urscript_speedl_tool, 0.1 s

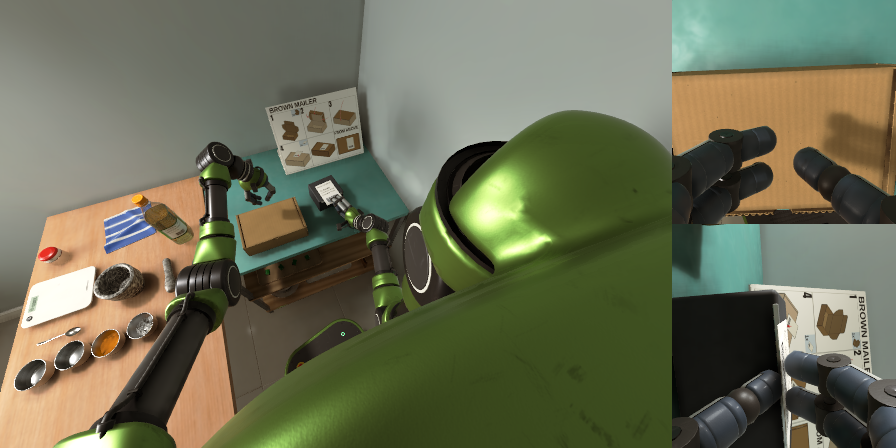R -8 778 563, -66 4 75, -3 -100 2, 0, tips 0 -9 146, 12 9 147, -12 7 147. L -267 677 498, -2 100 6, 97 0 25, 10, tips 0 14 146, 12 -13 147, -12 -13 146. Base. Camera 1654, 0 87 50, 100 0 0

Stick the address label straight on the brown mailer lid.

speedl(in_tool([0.000, 0.000, 0.000, 0.00, 0.00, 0.00]), a=5) # right
rq_move(255) # right
set_thumb([0.000, 0.000, 0.000]) # right
set_index([0.000, -0.016, 0.001]) # right
set_middle([0.000, 0.024, -0.001]) # right
speedl(in_tool([0.000, 0.000, 0.000, 0.00, 0.00, 0.00]), a=5) # left
rq_move(234) # left
set_thumb([0.000, 0.000, 0.000]) # left
set_index([0.000, 0.000, 0.000]) # left
set_middle([0.000, 0.000, 0.000]) # left
set_base([0.000, 0.000, 0.00])
